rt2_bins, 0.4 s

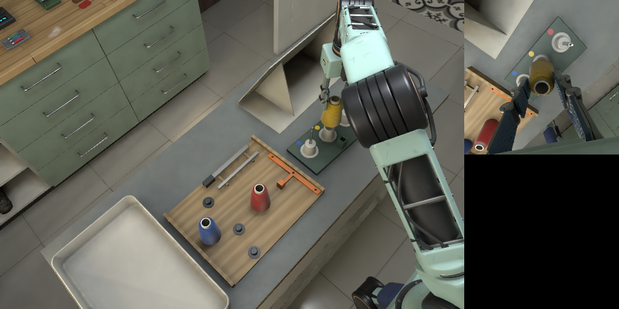R 501 -299 183, 0 -1 -100, -58 -82 0, 44. Base. Camera 176 304 968, 44 -31 -84, -69 -71 -9

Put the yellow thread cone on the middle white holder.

0 128 128 91 128 128 128 191 128 128 128
